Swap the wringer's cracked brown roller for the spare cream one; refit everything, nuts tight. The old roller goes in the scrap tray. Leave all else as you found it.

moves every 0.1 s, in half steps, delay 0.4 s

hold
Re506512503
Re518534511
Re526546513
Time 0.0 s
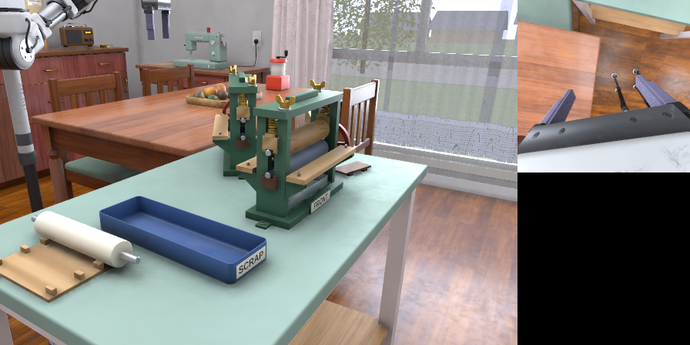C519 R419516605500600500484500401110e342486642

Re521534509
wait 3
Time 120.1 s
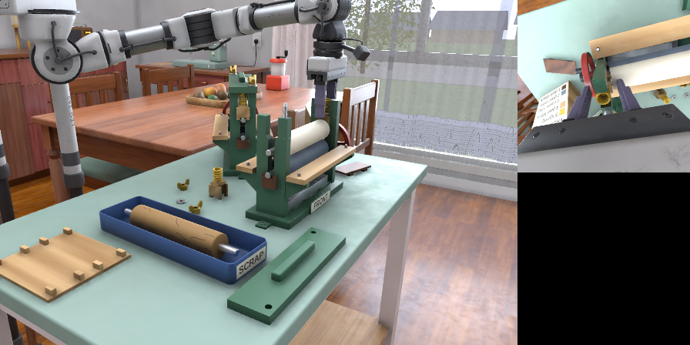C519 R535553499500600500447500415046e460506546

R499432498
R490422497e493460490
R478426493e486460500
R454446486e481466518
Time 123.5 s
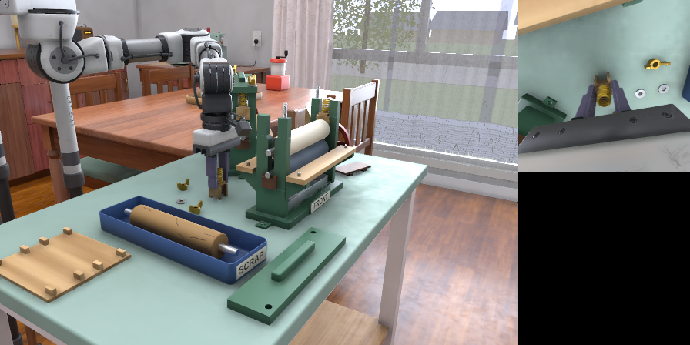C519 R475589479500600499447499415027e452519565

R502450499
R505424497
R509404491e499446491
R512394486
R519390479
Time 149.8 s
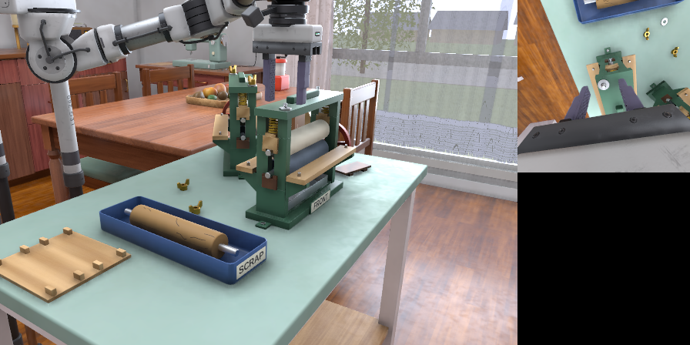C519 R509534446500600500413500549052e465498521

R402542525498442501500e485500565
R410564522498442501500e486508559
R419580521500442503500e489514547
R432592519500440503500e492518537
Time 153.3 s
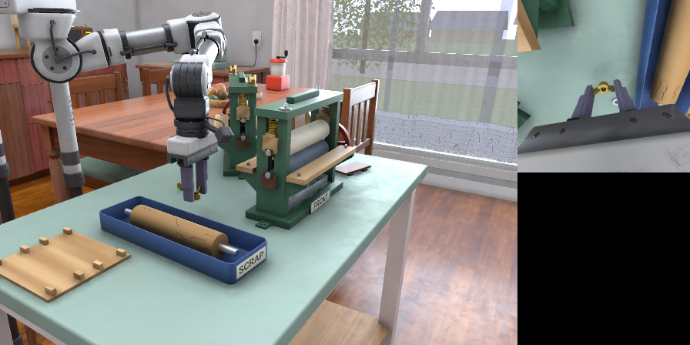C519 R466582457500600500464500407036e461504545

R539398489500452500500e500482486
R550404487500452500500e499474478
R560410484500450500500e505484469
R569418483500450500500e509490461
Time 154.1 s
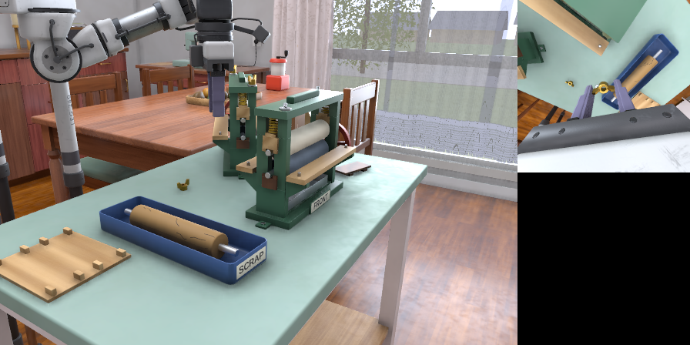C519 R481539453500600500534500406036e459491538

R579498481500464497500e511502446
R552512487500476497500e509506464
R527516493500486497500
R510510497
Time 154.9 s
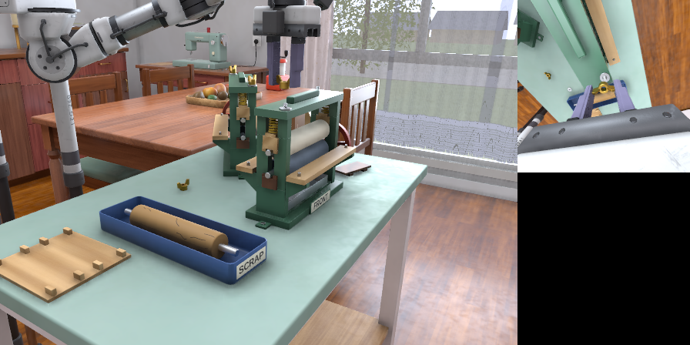C519 R510530446501600500576500435036e462489520

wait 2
R500508500
R499518498
R499524498
R500524500
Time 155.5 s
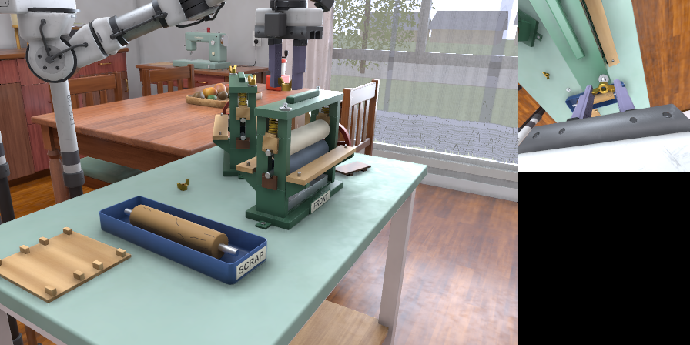C519 R510530446500600500576500435036e462489520

R498518501
R498514501
R500510500
R502510499500508500500
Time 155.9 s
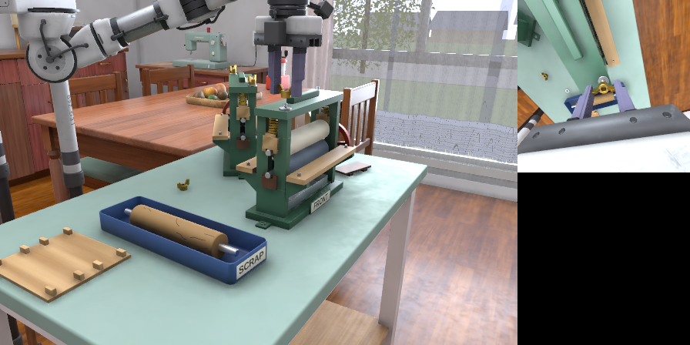C519 R510534446500600500576500435036e463491521

R499506498500546500500e501506502
R499504498500586500500
R500504500500608500500e506516501
R502504499500614500500
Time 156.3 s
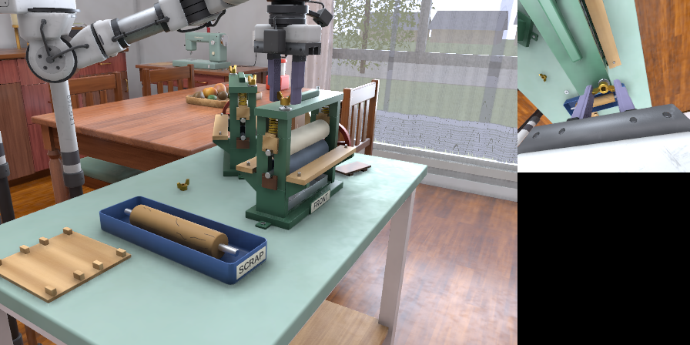C519 R510537446500600500576500435036e463492522

R503504500500614500500e506516501
R501504502500614500500
R501504502500614500500e504514502
R500504500500606500500
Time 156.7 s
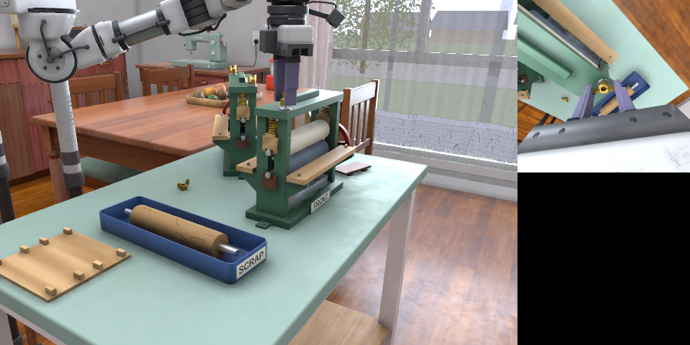C519 R509537446500600500514500401036e464495522

R500498500502568499500
R500494500500528500500
hold
hold
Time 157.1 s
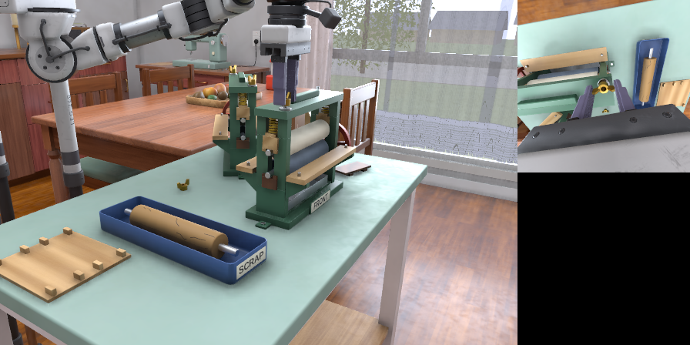C519 R509537446500600500439500421036e465498522

R500498500
hold
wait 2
R500500500
hold
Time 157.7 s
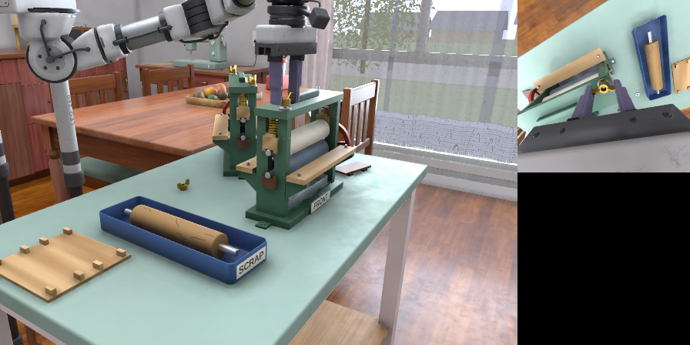C519 R509537446500600500430500429036e465499522

hold
hold
R500500500500500500514
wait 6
R490494507
R478486518
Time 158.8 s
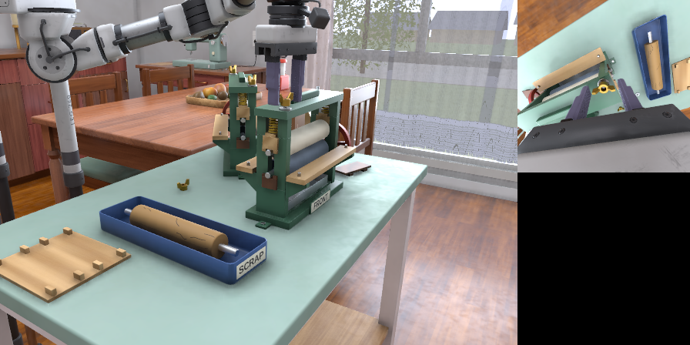C519 R509537446500600500430500429050e465499522

R470484509
R469492490
R489498474
R520500473501502502500
R532500470
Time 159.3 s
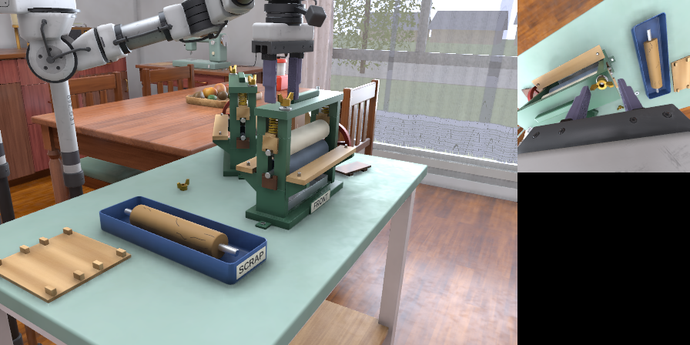C519 R507535448500600500430500429050e465498524

R526502460500504500500
R504502458e499494461
R480502468499504498500
R462498488
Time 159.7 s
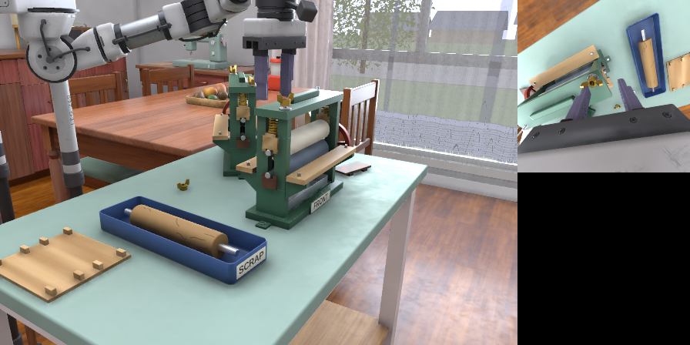C519 R506534444500600500430500429050e465498521

R454500511500502500500
R463500531500502500500
R478500545500504500500
R501500543
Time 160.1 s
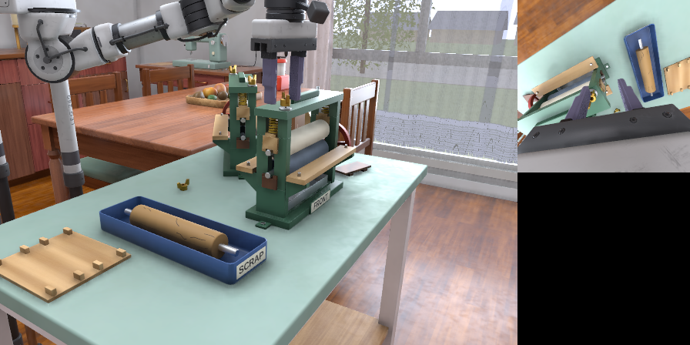C519 R506535436500600500428500431050e465497514

R525500531501502502500e497498517
R539502509501502502500e500496490
R544502486500502500500
R533500464500502500500
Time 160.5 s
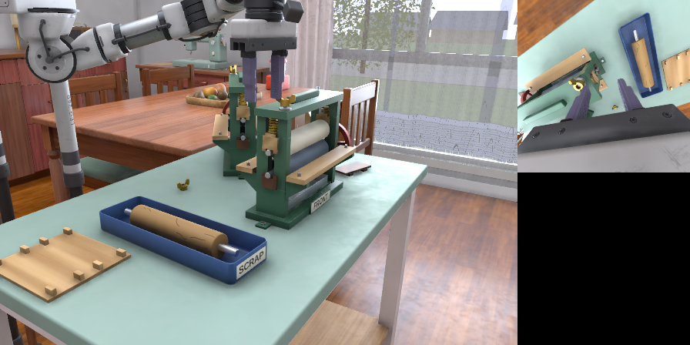C519 R499534443501600500426500433050e465498523

R516500454500504500500
R493502459
R470500475
R457500498500504500500
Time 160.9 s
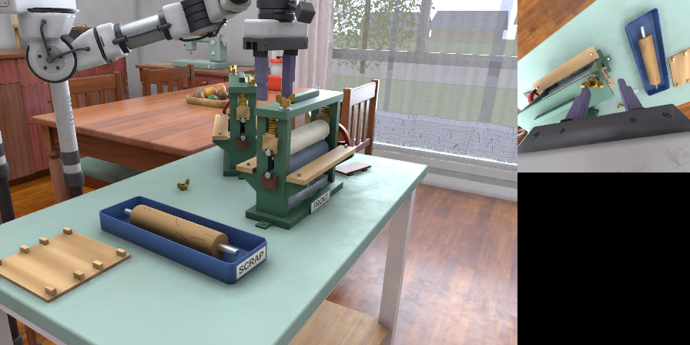C519 R507535443500600500425500434050e465498518

R457500523500504500500e495494545
R469500539500504500500
R487500548
R512500538500502500500
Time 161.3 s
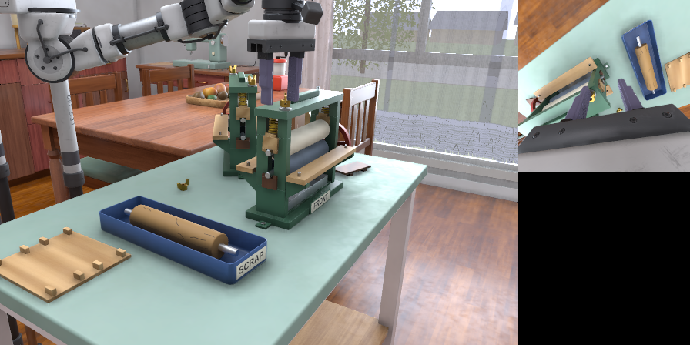C519 R504535436500600500424500435050e466498515

R532502521500502500500
R540502498500502500500
R541502476500502500500
R527500459500504500500
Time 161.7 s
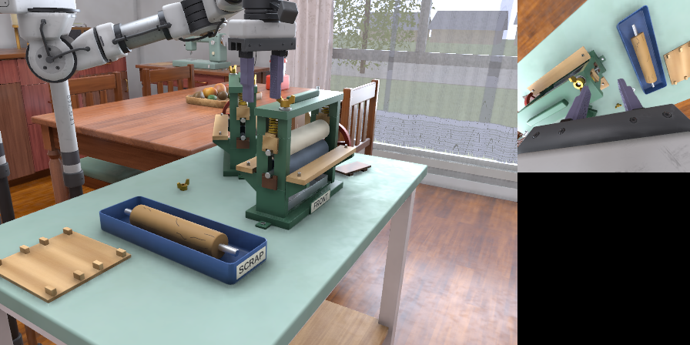C519 R499535443500600500422500437050e465498523

R505500452e501494453
R483500466500504500500e498492477
R465500485
R457500508
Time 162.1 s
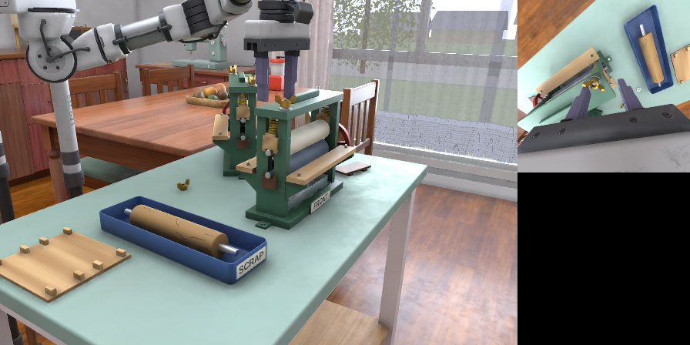C519 R508535443500600500421500438050e466499517

R460500531500502500500
R477500543500504500500
R499500547
R521502534501502502500
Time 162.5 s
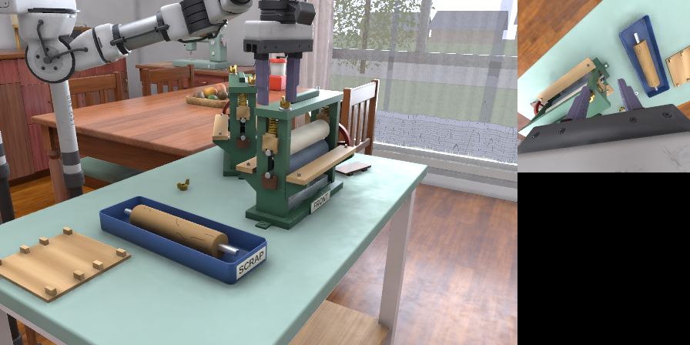C519 R503535437500600500420500440050e465498517

R535502512501502502500e499496496
R533500506500502500500
R519500513
R515502514500504500500
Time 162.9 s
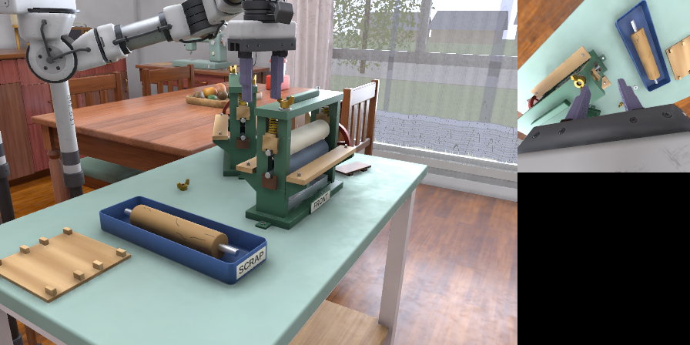C519 R500535445500600500418500442050e465499525

R519504506500508500500
R521510492500510500500
R517514486500512500500
R508510487500510500500
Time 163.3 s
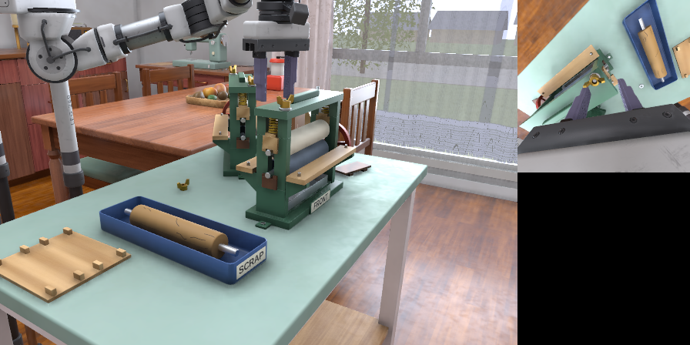C519 R505535448500600500418500443050e465499525

R503504493
hold
hold
R501500502500500500460
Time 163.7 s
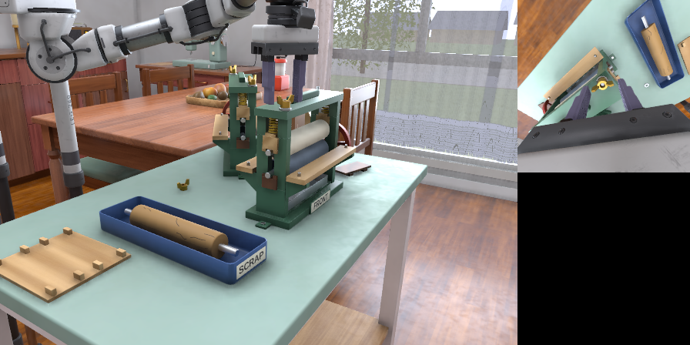C519 R509537447499600500414500449050e466500522

R501500502500500500460
R500500500500500500460
hold
hold
R500500500500500500461
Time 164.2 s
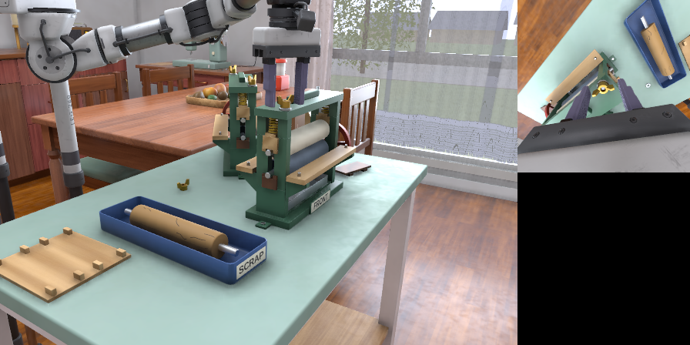C519 R509538446500600500413500451050e466501521

R500500500500506500500
R500500500500534500500
R500500500500564500500e500502500
R500500500500578500500
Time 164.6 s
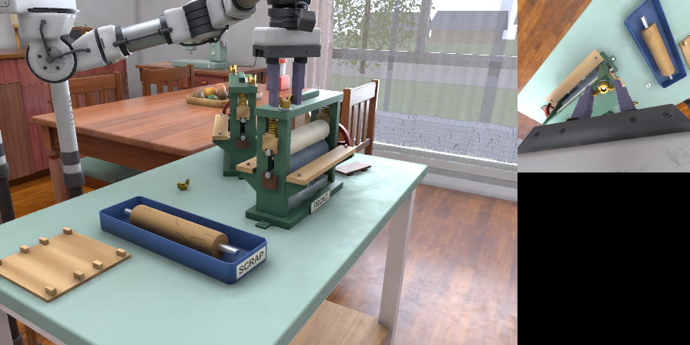C519 R510538446500600500413500451036e466501521

R500500500500580500500
R499500498500580500500e498494501
R499500498500580500500e493478505
R499500498500578500500
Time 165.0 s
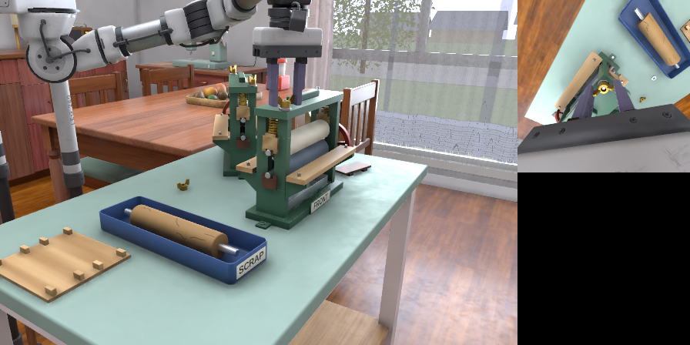C519 R510538446500600500402500480035e466501521

R500500500500578500500
R499500498500580500500e500506503
R499500498499580498500
R499500498500580500500
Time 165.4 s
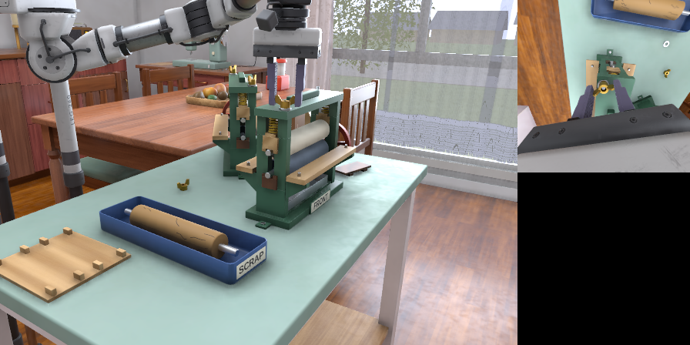C519 R510538446500600500407500537035e466500521

R499500498500576500500e500506503
R500500500500490500500
hold
hold
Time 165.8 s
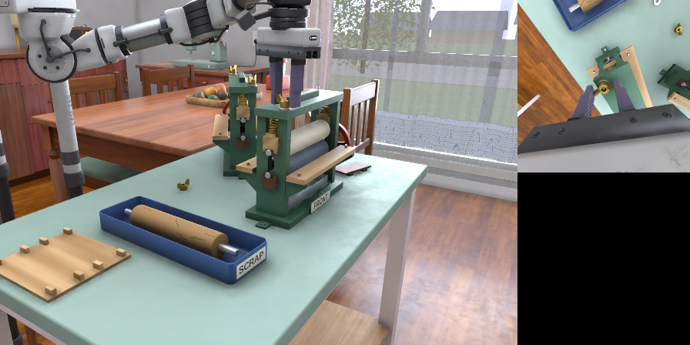C519 R510538446500600500442500582035e466502521

hold
hold
R500500500500508500500
R500500500500518500500
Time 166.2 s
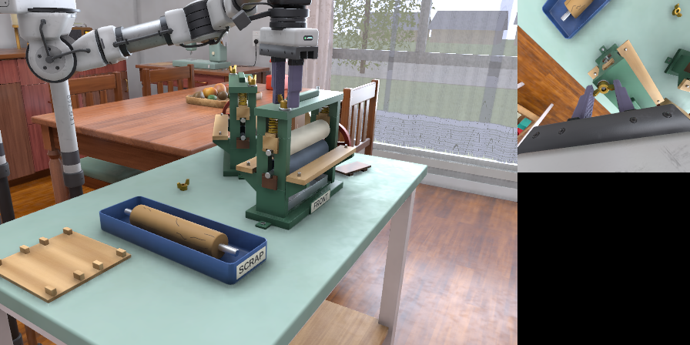C519 R510538446500600501445499584035e466502521

R500500500500522500500
R500500500500522500500
R500500500500516500500
hold
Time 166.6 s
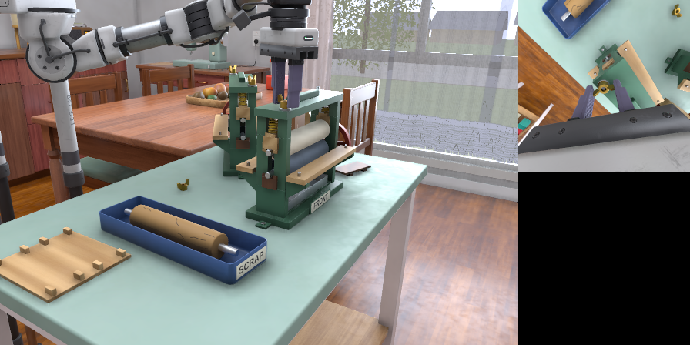C519 R510538446500600501450500586035e466502521

hold
R500500500500502500517
hold
hold
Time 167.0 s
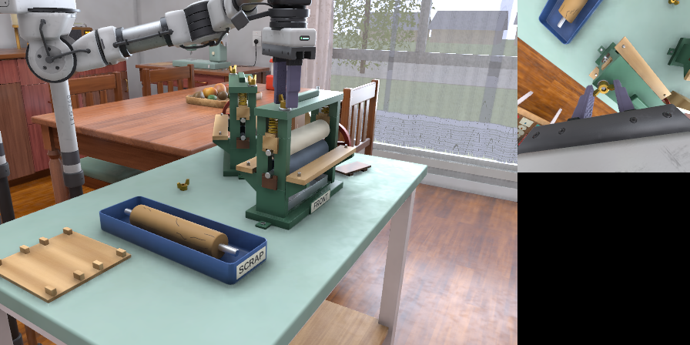C519 R510538446500600501458499591035e466502521

hold
hold
hold
R500498500
R500486500
